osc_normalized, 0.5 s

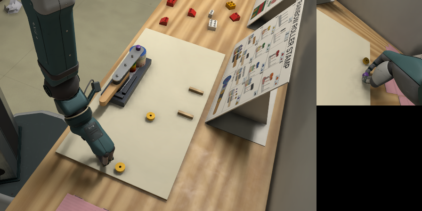R 307 -395 29, 0 1 -100, 50 -87 -1, 4, tips 15 32 124, 16 57 125, 7 44 68. Base. Camera 289 -805 763, 22 59 -78, 97 -24 10

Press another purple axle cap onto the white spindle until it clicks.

[0.156, 0.340, 0.209, -0.005, 0.000, 0.189, 1.00, 0.006, 0.020, -0.013, 0.006, -0.019, -0.013, 0.001, 0.001, -0.023, 0.000, 0.000, 0.000]
